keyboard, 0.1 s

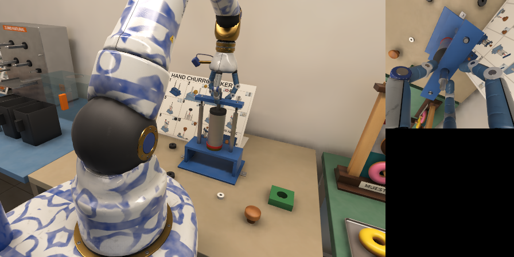R 106 241 748, 0 100 -1, 40 1 92, 39, tips 0 -31 147, 23 13 146, -21 12 146. Base. Camera 511, 2 44 90, 100 -5 0

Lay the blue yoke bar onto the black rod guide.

> f2 s1 x15
